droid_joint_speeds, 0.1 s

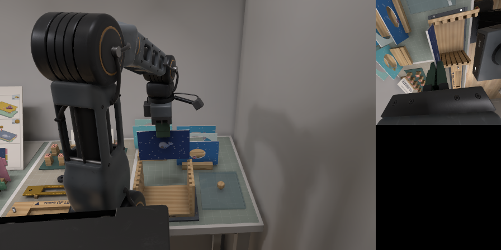R joints 19 -5 122 0 62 -107, 367 -108 226, 1 -1 -100, -100 4 -1, 1. Torso joints 516. Camera -345 -112 632, 88 -8 -48, -9 -100 0

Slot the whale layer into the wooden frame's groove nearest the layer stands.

[-0.03, 0.09, 0.03, -0.06, -0.07, -0.03, 1.00, 0.000]
